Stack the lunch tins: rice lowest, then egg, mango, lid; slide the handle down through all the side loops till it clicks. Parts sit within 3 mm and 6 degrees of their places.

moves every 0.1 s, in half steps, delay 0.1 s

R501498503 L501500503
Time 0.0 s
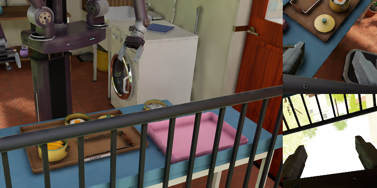C526 R365634580543513411590493543094e338559630 L491651664469574440418512557094e486545712

B502504500
B508516500
L503500502 B515530500
B521540500
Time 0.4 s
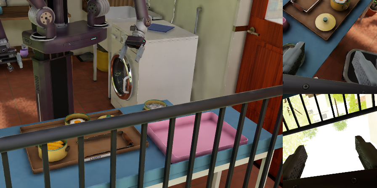C526 R368635581543513411590493543094e341558632 L494651665469574440419512557094e489545713

B524545500
B523545501
B519538501
R490502497 B513526500
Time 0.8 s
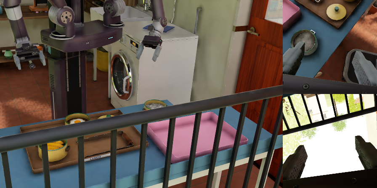C526 R392634590543513411590494543094e360558639 L517652674469573440418511556094e509545721

B506511500
hold
L490496497
hold
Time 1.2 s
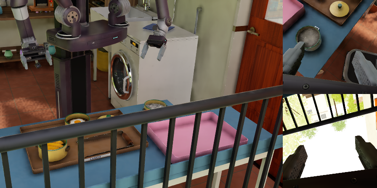C526 R395634591543513411590493543094e367559642 L520651676469574440418512557094e516545724

hold
hold
hold
hold
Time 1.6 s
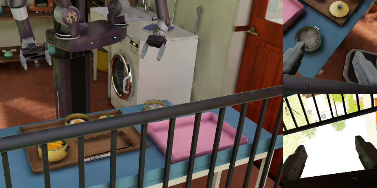C526 R396634592543513411590493543094e367559642 L521651676469574440418512556094e516545724

hold
R508504502503494502460 L507494499500496500500
R519508506506488506460 L520488497500492500500
R529514510509480508460 L531482494499488502500
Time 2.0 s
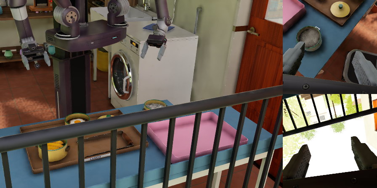C526 R397635591546515412589493545065e368558642 L522650675470574439417512555094e516544724

R536520513515474511465 L539476492499486502500
R540522515516470512500 L548470493499482502500
R539524517515468513500 L553466491497478501500
R535524520514468515500 L555462492496476503500
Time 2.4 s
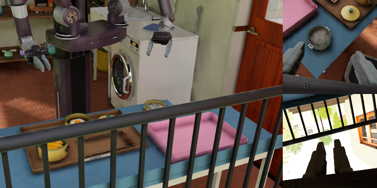C526 R405640594561528426578494562019e370556640 L531645673477573436411511544094e515542726

R534524521514470515500 L556460495496476503500
R531522522513470517500 L555458496496478503500
R530522524513468519500 L555456496496478503500
R526522524513468519500 L554456498496476503500
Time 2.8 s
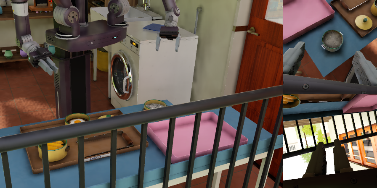C526 R412645598571543445563496578019e374553637 L543636672487571431404510527094e515539729

R523524524513470519500 L551456499495476504500
R520524525510470519500 L550452501494478503500
R518522526507470520500 L549452502494478503500
R514522524507470520500 L546456503494480503500
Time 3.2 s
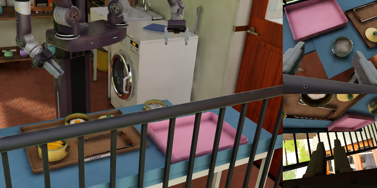C526 R417651603574558467543497590019e380550633 L555626671498568427401508510094e513536731

R511522525507470520500 L541458505495482502500
R510522524506472522500 L532466504495486502500
R508522523505470524500 L523472504496488503500
R506520522503470523500 L518480505497492501500
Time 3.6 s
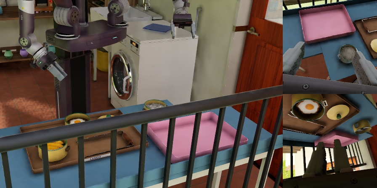C526 R420656608569571486522497597019e385549630 L563618672506566425400505497094e512533733

R504520518501472523500 L511484504498494499500
R500520516501472523500 L505492503
R498520515501470523500
R498520512499470522500
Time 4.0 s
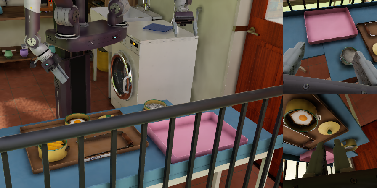C526 R421661612557582502500498600019e392547627 L565616672509565425400505493094e511532734

R496520511496472523500
R495518509496472523500
R494516506494472522500
R494518503492472523500
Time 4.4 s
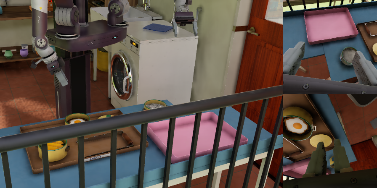C526 R420666614540591510478498598019e399547625 L566616672509565425400505493094e511533734

R495518502492472523500
R494516499492472523500
R494516494490472522500
R495516493488472521500
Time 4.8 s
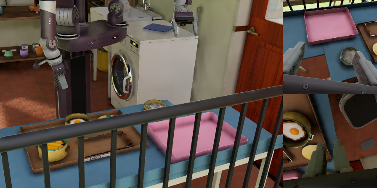C526 R419670613521597511458499591019e406547622 L566616672509565425400505493094e511533734

R496514491486472520500
R499514490485472519500
R501514487484472521500
R500512484484474521500
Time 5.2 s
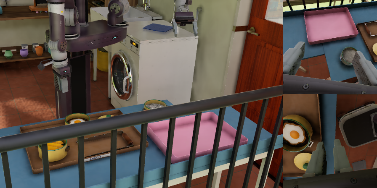C526 R418674611504600503439500579019e414548620 L566616672509565425400505493094e511533734

R501512482483474518500e535512495 Le500498500
R504512481481472517500
R506512481479472516500
R509510480480472514500
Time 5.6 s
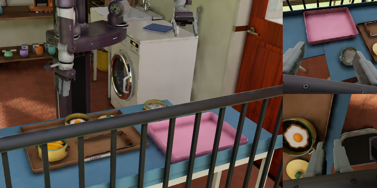C526 R419677606490599490424500565019e423551618 L565616672509565425400505493094e511532734

R511512476479474513500
R514512476477474512500 L500498500
R516512475478474511500
R517512478481476510500
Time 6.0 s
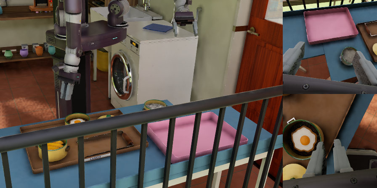C526 R422680601484594471412500548019e430556618 L566616672509565425400505493094e511532734

R517514482482480508500
R512514486485484506500
R507512492492490502500
R502506497496496500500
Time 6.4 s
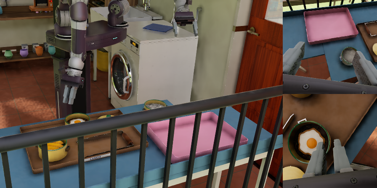C526 R426684597484589458406500535019e436563617 L566616672509565425400505493094e511532734

hold
hold
R499498502500500500500
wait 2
R497498501 L498498503
hold
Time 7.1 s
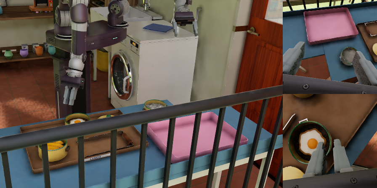C526 R426684596485589457406500534019e437564617 L566616672509565425400505493094e511532734

hold
hold
R498514495
R497530489
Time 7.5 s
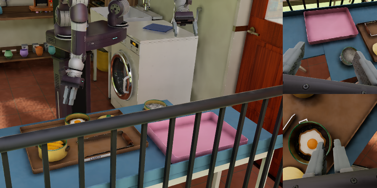C526 R426685596485589457406500534019e436564617 L566616672509565425400505493094e511532734

R494542485
R495546484
R495540488
R495532493
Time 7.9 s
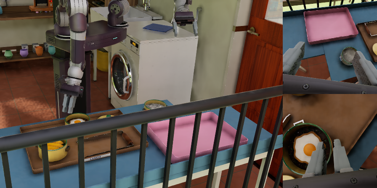C526 R425695592484589457406500534019e436573613 L566616672509565425400505493094e511532734

R497526496
R499520497
R498510499
hold
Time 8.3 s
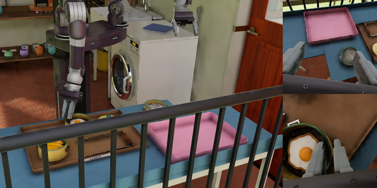C526 R424700591484589457406500534019e436580611 L566616672509565425400505493094e511532734

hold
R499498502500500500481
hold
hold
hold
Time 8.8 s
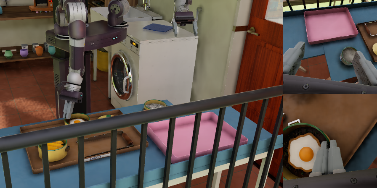C526 R424700591484589457406500534005e435580610 L566616672509565425400505493094e511532734

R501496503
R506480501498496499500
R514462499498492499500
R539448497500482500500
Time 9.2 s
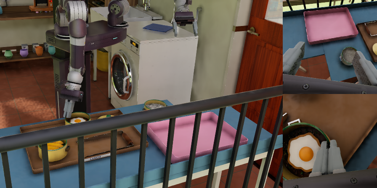C526 R425698591485589456405500532006e436579611 L566616672509565425400505493094e511532734

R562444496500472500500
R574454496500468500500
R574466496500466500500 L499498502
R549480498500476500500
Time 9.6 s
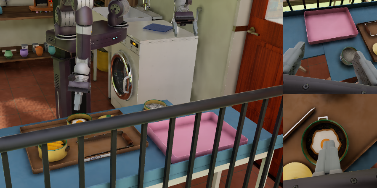C526 R439687590494589454401499512000e441568617 L566616673509565425400505493094e511532734

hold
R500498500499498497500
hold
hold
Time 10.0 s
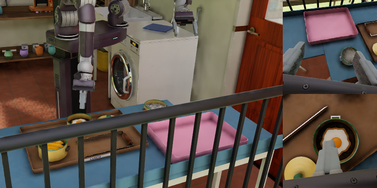C526 R443686590498589454400500504000e443566619 L565616672509565425400505493094e511532734

R497498501500500500519
R488500505500506500500
R479500509500512500500
R467504509500518500500
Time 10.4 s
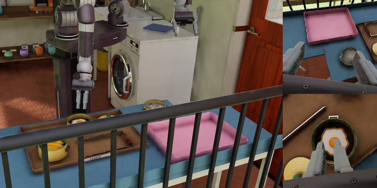C526 R442686590497589454400500507019e443566619 L566616672509565425400505493094e511532734

R457508510500524500500
R455514511500526500500
R455520511500526500500
R460528505500520500500
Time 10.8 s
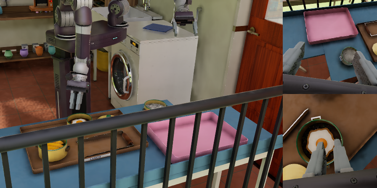C526 R433689592489589455403500525019e440568617 L565616672509565425400505493094e511532734

R469536501500514500500
R481536496500508500500
R491530495499504502500
R496526495
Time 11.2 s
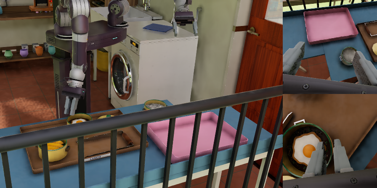C526 R427696592485589457406500534019e438575613 L565616672509565425400505493094e511532734

R499522497500500500500
R498510499
hold
R499498502
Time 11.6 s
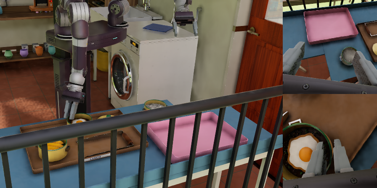C526 R427700591484589457406500534019e438580612 L566616672509565425400505493094e511532734

R499498502500500500481
hold
hold
hold
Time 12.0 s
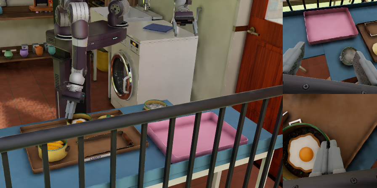C526 R427700591484589457406500534005e438580612 L565616672509565425400505493094e511532734

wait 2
R507480499500496500500
R519460499500492500500
R540448498498482499500
R560444495498470499500
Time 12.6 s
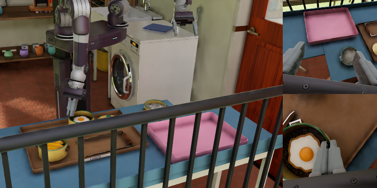C526 R430695591486589456404499530005e439576613 L565616672509565425400505493094e511532734

R571452496498466499500
R574462498499464497500
R574470498501462498500
R573474500501462498500
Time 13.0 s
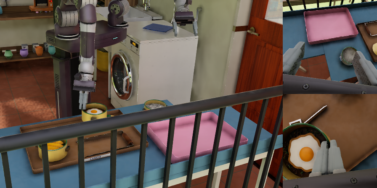C526 R446686590498589454400500503005e444566619 L566616672509565425400505493094e511532734

R572478502499464497500
R571482504499464497500
R569484507499462497500
R567484508499462497500
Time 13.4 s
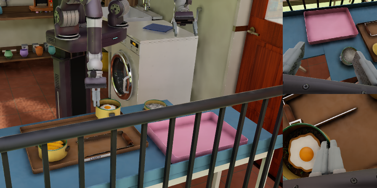C526 R462682590511589456403500475005e449562624 L566616672509565425400505493094e511532734

R561486507500466500500e506496522 Le501498498
R555488508501470498500e485508542 Le503498499
R553488512499468497500
R554488514499464497500
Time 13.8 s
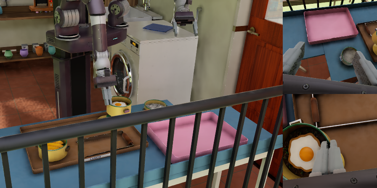C526 R475679592522589460413499452005e450562630 L566616672509565425400505493094e511532734

R558490515501464498500
R556490518501464498500
R557490521501462498500e465554554 Le501500498
R558490524501462498500e484540532 Le501498498
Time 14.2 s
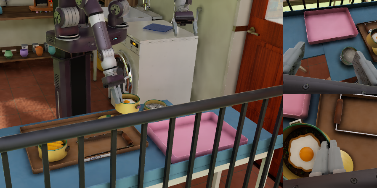C526 R488678595532589467429499429005e442570643 L566616673509565425400505493094e511532734

R557490525499462497500e499524513 Le503498499
R552492525499464497500e510518503 Le503498499
R550492526501464498500e514512496
R549494528501462498500e517512494 Le500498500
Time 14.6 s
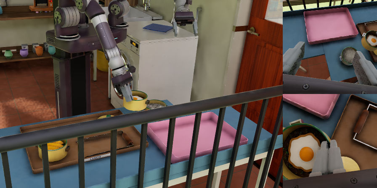C526 R500677601540589477452499412005e442575647 L566616672509565425400505493094e512531734

R546496528501462498500e520510493
R545496530501462498500e524508490
R541498533501462498500e525506489
R540498534501464498500
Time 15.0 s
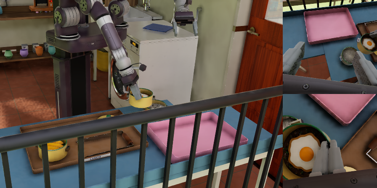C526 R510677607545589490480499402005e447577646 L566616672509565425400505493094e512531734

R539498536503464499500
R537500537503462499500
R536502539501462498500
R533502539501464498500
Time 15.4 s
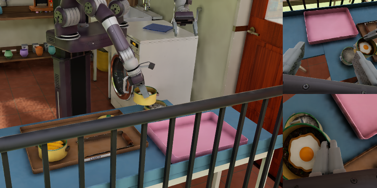C526 R519677615545589504508500400005e452579645 L566616673509565425400505493094e512531734

R528504539501466498500
R523506536501468498500
R518508529503476499500
R512510520503484499500
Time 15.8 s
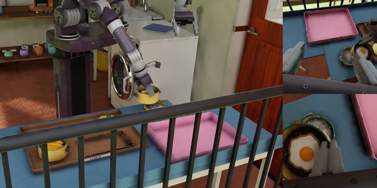C526 R526679623543589515533500406005e456583645 L566616673509565425400505493094e512531734

R505508512500492500500
hold
hold
R496496500503500499500
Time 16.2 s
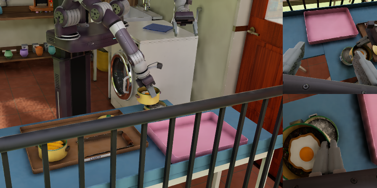C526 R527681625542589517538500408005e458585645 L566616673509565425400505493094e512531734

hold
hold
R517498498
R537500496502500501500
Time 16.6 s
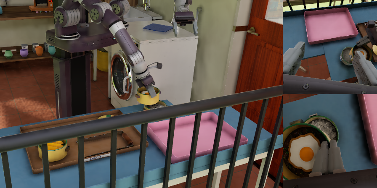C526 R528681625543589518538500408005e458586645 L566616673509565425400505493094e512531734

R544506495503500502500
R542510494
R525514496503500499500
R507516499
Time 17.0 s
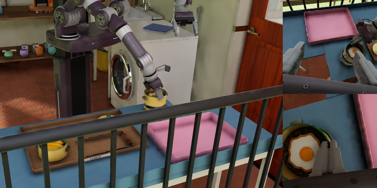C526 R537683624541589519538502408005e465591643 L566616672509565425400505493094e512531734

R497514501
R495514502
hold
hold
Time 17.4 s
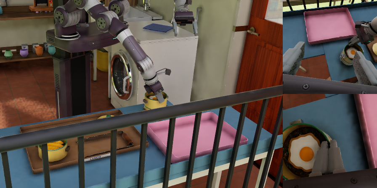C526 R538687624542589520538503408005e466595642 L566616673509565424400505493094e512531734

hold
R499500502500500500514
hold
hold
hold
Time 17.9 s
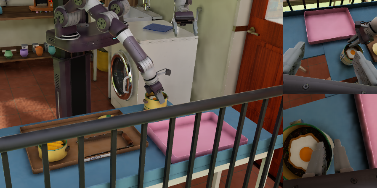C526 R538687624542589520538503408019e466595642 L566616673509565424400505493094e512531734

R494488499
R489470496
R482460492
R475458488500504500500
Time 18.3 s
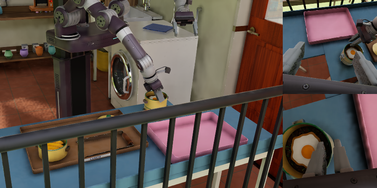C526 R536683623542589520538503408019e465593642 L566616673509565424400505493094e512531734

R458464476500510500500
R438472460500518500500
R421482449500524500500
R414488445500526500500e443476491
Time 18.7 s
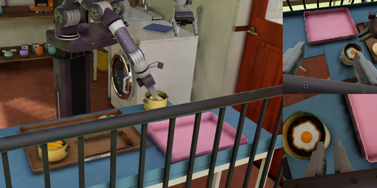C526 R526676616544588515529502404019e458584641 L566616673509565424400505493094e512531734

R411490443500528500500
R411494443500530500500
R411496443500530500500
R409496442500530500500e456480484 Le501500498
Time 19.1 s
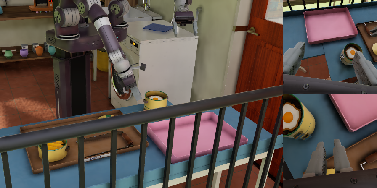C526 R507675603547588505507502400019e446579639 L566616673509565424400505493094e512531734

R410498440499530502500e461476480 Le499500497
R409500442499530502500e462482481
R409500442499530502500e459490484
R410500440498530499500e459496484
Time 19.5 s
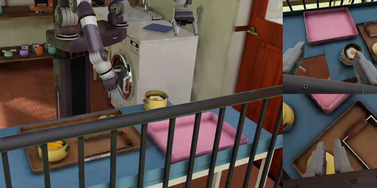C526 R487674590548588494485502401019e436575636 L566616672509565424400505493094e512531734

R409500442498530499500e462492478 Le501502498
R407500441499532502500e465490473 Le500504500
R408502439499532502500
R410504440499530502500
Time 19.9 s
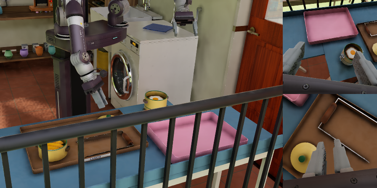C526 R467675577545587483462502407019e427573631 L566616672509565424400505493094e512531734

R410504440497530501500
R408502439497532501500
R407504441499532502500
R409506442500530500500
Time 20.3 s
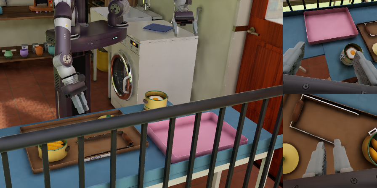C526 R447676563540587472442501418019e419574627 L565616672509565424400505493094e512531734

R410506440497530501500
R408506439497532501500
R408508439497532501500
R408510439497530501500
